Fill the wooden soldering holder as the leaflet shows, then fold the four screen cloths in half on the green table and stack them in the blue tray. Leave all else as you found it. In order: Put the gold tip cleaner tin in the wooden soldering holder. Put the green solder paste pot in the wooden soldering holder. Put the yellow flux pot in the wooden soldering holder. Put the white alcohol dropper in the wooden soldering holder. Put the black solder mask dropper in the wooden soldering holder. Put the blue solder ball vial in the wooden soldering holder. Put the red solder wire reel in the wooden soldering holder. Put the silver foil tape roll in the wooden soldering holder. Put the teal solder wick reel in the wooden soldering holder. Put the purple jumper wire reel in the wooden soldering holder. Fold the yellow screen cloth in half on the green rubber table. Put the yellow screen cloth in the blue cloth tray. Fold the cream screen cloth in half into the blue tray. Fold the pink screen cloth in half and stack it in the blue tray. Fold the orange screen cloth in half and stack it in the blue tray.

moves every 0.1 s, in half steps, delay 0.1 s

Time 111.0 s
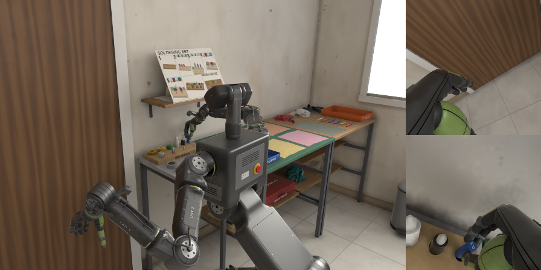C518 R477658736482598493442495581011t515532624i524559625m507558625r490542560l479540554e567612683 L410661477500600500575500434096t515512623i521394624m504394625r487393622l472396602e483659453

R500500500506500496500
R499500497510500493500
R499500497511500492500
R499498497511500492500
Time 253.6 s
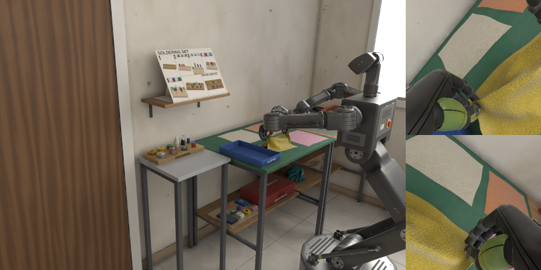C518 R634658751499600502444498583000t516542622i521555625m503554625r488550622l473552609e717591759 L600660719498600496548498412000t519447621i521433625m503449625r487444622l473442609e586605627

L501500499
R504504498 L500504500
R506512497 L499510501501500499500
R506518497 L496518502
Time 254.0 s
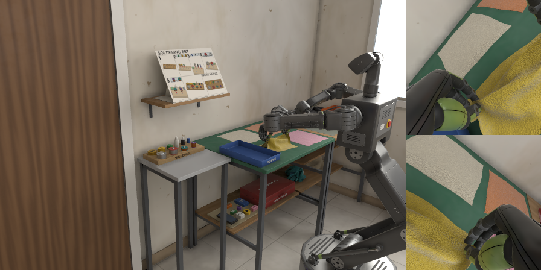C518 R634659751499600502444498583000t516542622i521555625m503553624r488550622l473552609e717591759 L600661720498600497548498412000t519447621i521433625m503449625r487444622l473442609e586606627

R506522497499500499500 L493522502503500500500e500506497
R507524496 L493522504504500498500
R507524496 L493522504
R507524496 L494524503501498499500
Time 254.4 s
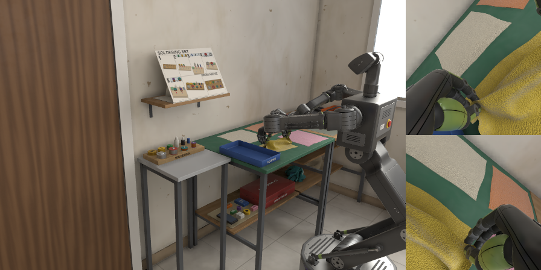C518 R635665750499600501444499583000t516542622i521555625m503553624r488550622l473552609e717594759 L598667721499600499548499412000t519447621i521433625m503449625r487444622l473442609e586608627

R507522496499502499500 L496522504
R504516496 L497516503503500500500
R503510497 L497510500
R503504497
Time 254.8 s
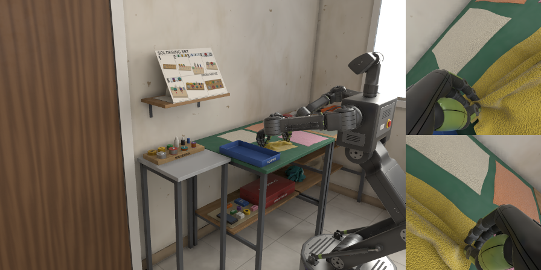C518 R636669749500600500445500583000t516542622i521555625m503553624r488550622l473552609e717597759 L598671722500600500548500412000t519447621i521433625m503449625r487444622l473442609e586611627

hold
L501498499
R503498500
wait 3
Rt500509497i499495498m501501500r499504501l499504502 Lt498496498i499503499m501500499r500496500l499497501
Rt499489502i500512501m500514502r499519502l496517504 Lt497519504i500492501m500483502r500486501l498486502
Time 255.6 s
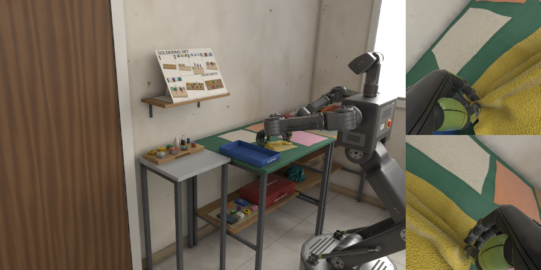C518 R636669749500600500445500583000t516542623i521556625m504554625r487551622l472553610e717597759 L597671722500600500548500412000t519447621i521432625m504449625r487443622l472441610e586611627

Rt499469502i500527501m500526501r499530501l498531501 Lt496539504i500482501m500471501r500475501l499477501
Rt499463502i500531501m500528501r500529499l500528498 Lt496545503i500480500m500470500r500474500l501474499
Ri500521499r501517498l502517497 Lt499532500i500487500r500484499l500482497
Rm500512499r501511498l503510497 Lm500488499r500490498l501491498
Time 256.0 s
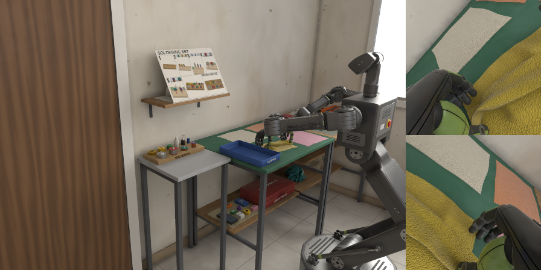C518 R636669749500600500445500583061t515508625i521586626m504583626r487584623l470586610e717597759 L597671722500600500548500412060t515490625i521412625m504417626r487415623l471412610e586611627

Rm500506499 Ll501496499
hold
Rt500499500
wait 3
R501494499 L501494499
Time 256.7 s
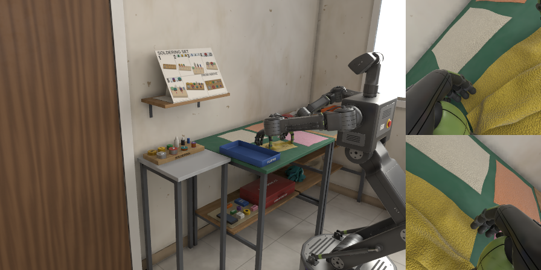C518 R636669749500600500445500583070t515504625i521589625m504589625r487590621l473591608e717597759 L597671722500600500548500412070t515496625i521411626m504411625r487410621l472408608e586611627

R501486499 L501486499
R501482499 L501480499
R501480499 L501480499
R503480500 L501482499
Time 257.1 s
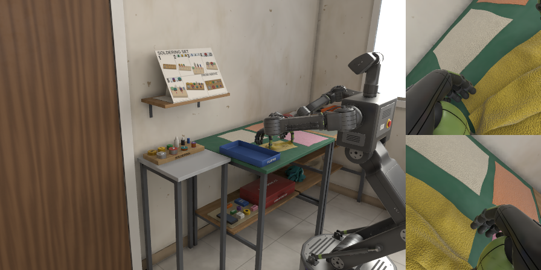C518 R636667749500600500445500583070t515504625i521589625m504589625r487590621l473591608e717595759 L597668722500600500548500412070t515496625i521411626m504411625r487410621l472408608e586609627

R501480501 L501482499
R500486500 L501484499
R500492497
hold
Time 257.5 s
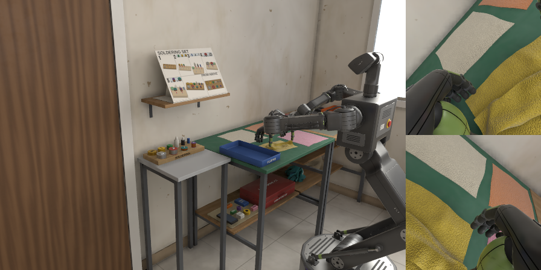C518 R636664750500600500445500583070t515504625i521589625m504589625r487590621l473591608e718594759 L597665721500600500548500412070t515496625i521411626m504411625r487410621l472408608e586608627

hold
hold
R499502499496500499500 L499502501497500497500
R493508499490500496500 L496506504491500495500
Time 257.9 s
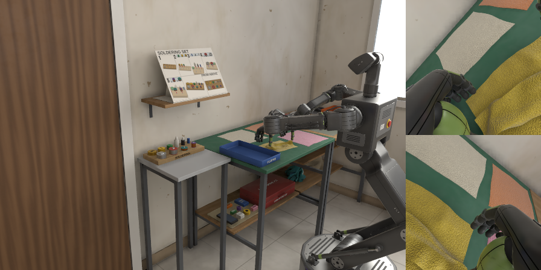C518 R636664749501600499445501583070t515504625i521589625m504589625r487590621l473591608e717594759 L597666722501600499548499412070t515496625i521411626m504411625r487410621l472408608e586608627

R486512500486500492500 L493512507487500493500
R484514499486498489500 L490516507486500492500
R484514499487498490500 L492516506487500493500
R487514499489500492500 L493514504489500495500
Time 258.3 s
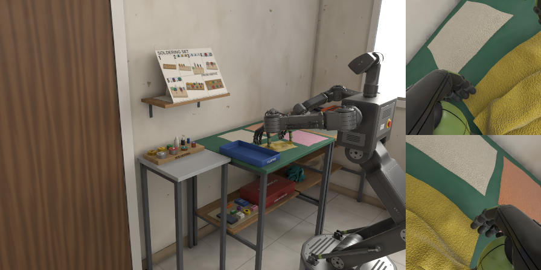C518 R632667749508599489445514582070t515504625i521589625m504589625r487590621l473591608e714595758 L595669723506599489548488413070t515496625i521411626m504411625r487410621l472408608e587608632

R494512497493500496500 L496512502
R500508497 L500508500
L501502499500500500500
hold
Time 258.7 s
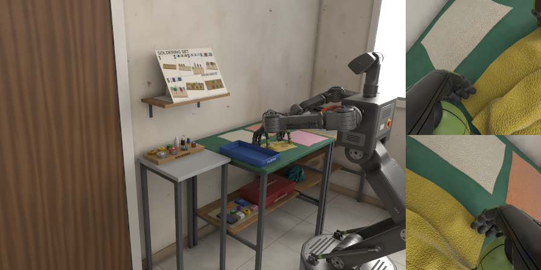C518 R631669749510598485445517582070t515504625i521589625m504589625r487590621l473591608e712597758 L595671723508599486548484413070t515496625i521411626m504411625r487410621l472408608e588609633

hold
L501498499
R501500499
R501502499 L501500499
R501502499 L501502499
R501502499 L501502499
